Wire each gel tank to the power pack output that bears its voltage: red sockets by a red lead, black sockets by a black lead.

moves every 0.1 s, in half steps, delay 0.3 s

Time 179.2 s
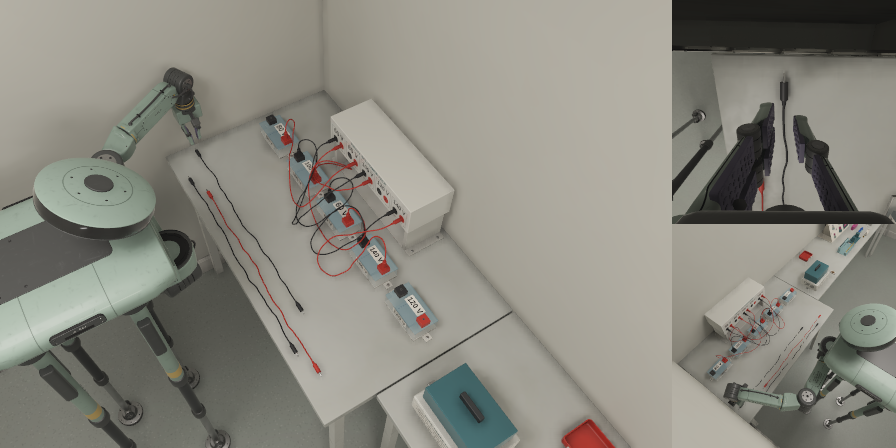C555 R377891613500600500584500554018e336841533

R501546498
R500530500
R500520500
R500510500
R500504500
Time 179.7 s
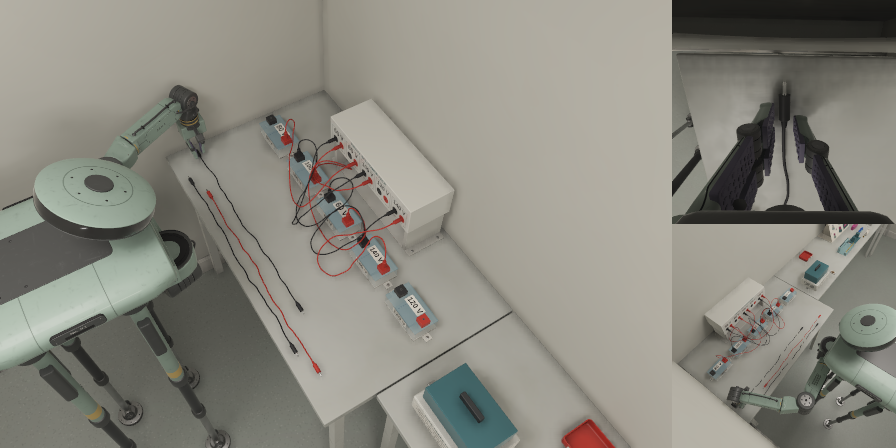C555 R377909613500600500584500554018e334849534

hold
R500500500499500502481
hold
hold
hold
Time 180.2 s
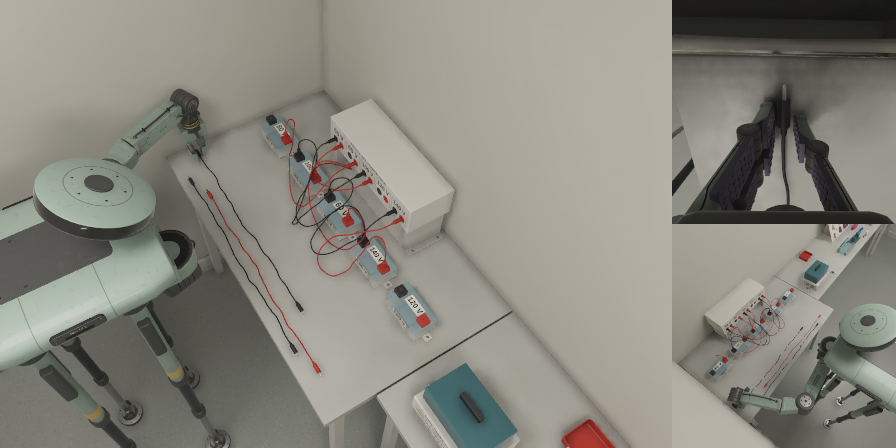C555 R377912613500600500584500554018e333851534

hold
hold
hold
hold
R505476494
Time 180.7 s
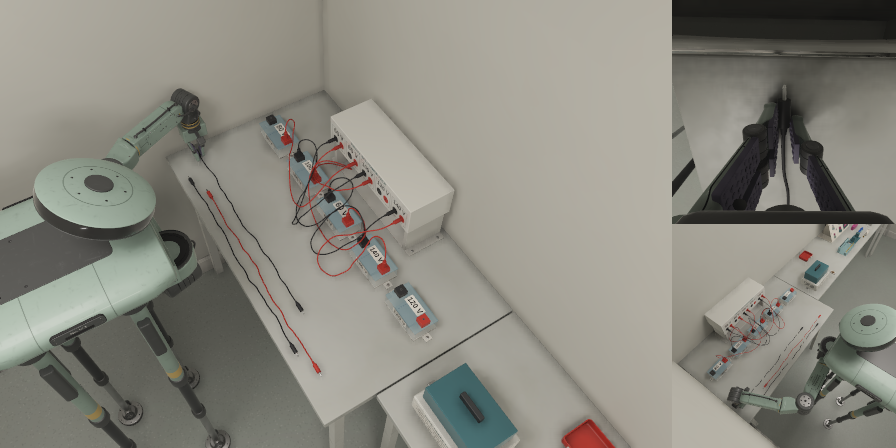C555 R377912613499600500584501554010e334851534

R512448484500502500500e499468492
R518422476500508500500e498454486
R525410469500514500500e499452484
R536412462500520500500e502456487
R549418454498522499500e505458489
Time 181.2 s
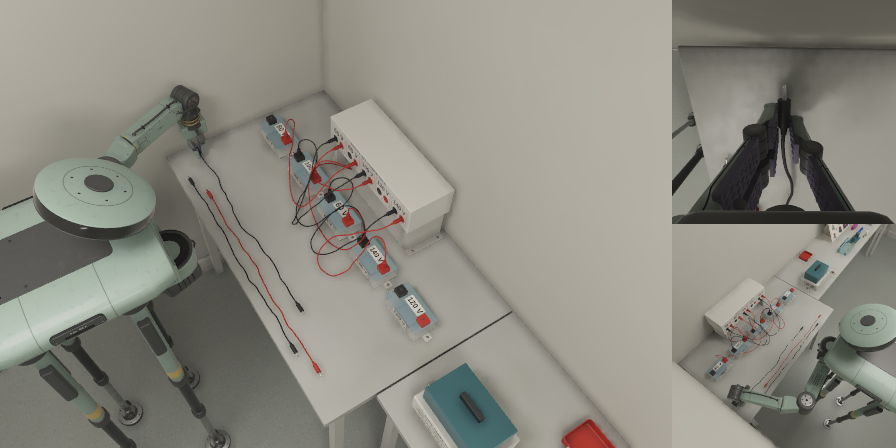C555 R379904611499600500585501553010e334848533

R563436447498524499500e509466494
R577452442498526499500e513472499
R582468441498526499500e516480505
R589474439498528499500e522484511
R589480439500530500500e525486513
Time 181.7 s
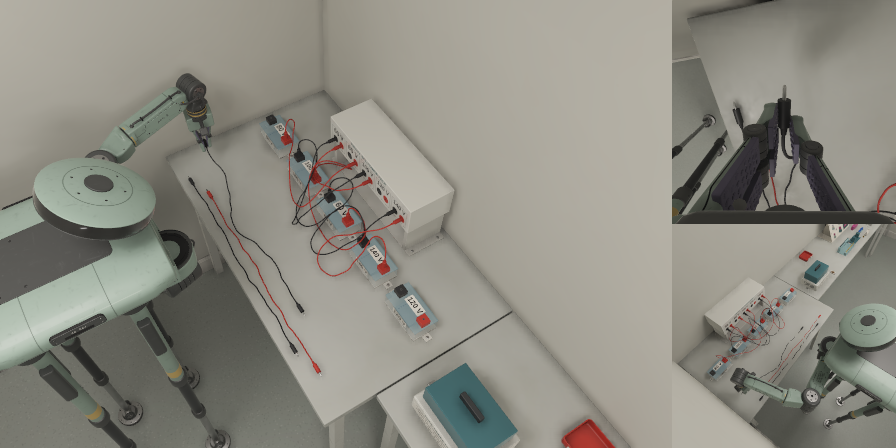C555 R391883599500600501594500535010e334836530

R588482440500528500500e528486516
R589480439498530499500e533486519
R588480440498530499500e537486520
R588482440498530499500e543488522
R588482440498530499500e548506533
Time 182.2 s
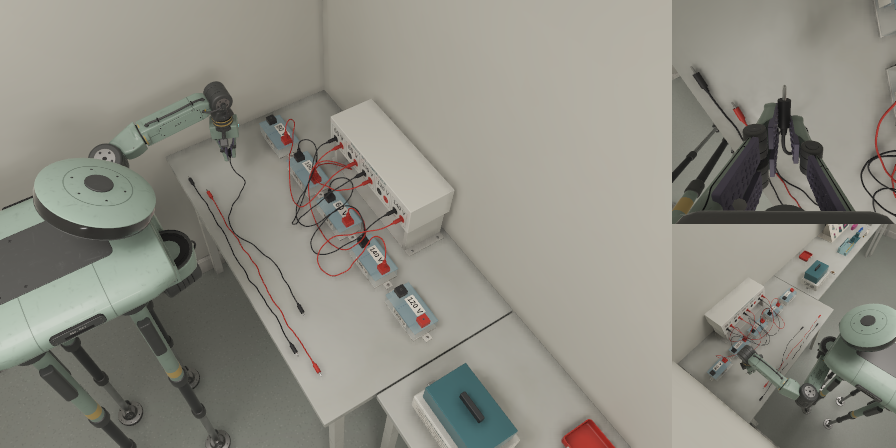C555 R415877582499600501600501509010e340831532

R586480439498530499500e555518540
R589480439500532500500
R586480439500530500500
R586480439500530500500
R587480442498530499500e574482517
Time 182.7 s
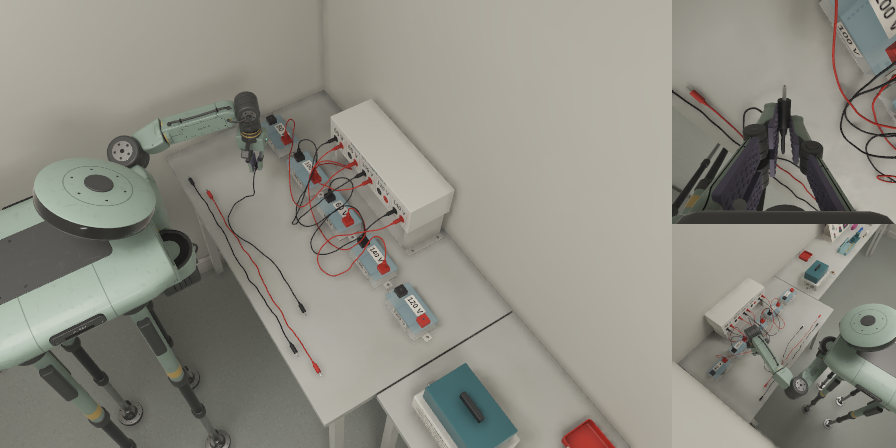C555 R438871565500600500598500481010e352830539

R587482442498530499500e577482514
R586482439498530499500e581486512
R589480439500530500500e586488508
R591480440501530498500e589488503
R591482443500528497500e591488497
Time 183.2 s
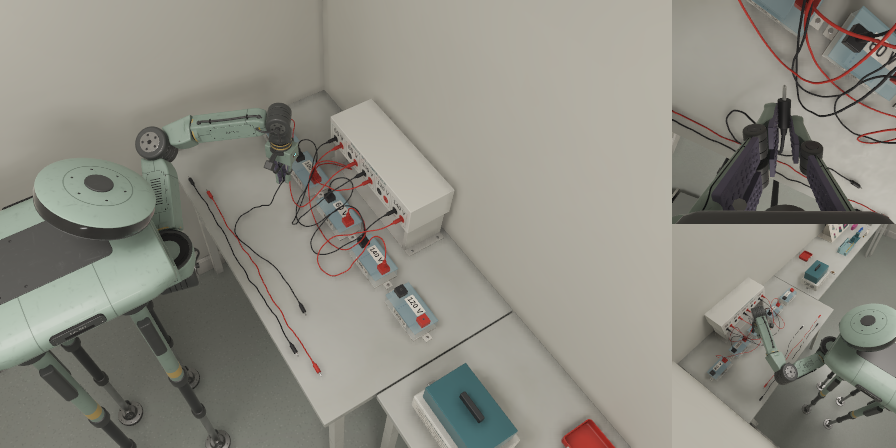C555 R462866548499600500589501454010e372827545

R595488451498528499500e598494495
R602496463500528500500e603500491
R605504482501526498500e603508488
R606512501501524498500e601516484
R605522515500524497500e599524480
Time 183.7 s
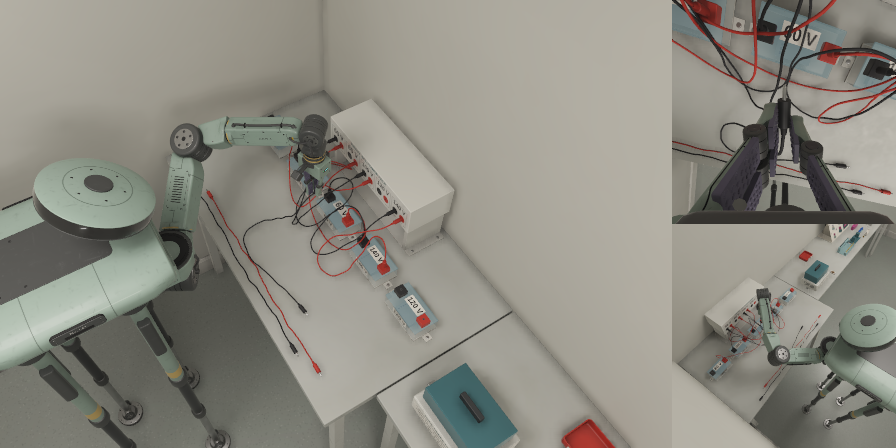C555 R487862533499600499573500431010e398824545

R600532523501522498500e588528478
R581536525501516498500e571528480
R561538522501508498500e551524485
R539536521
R523528517
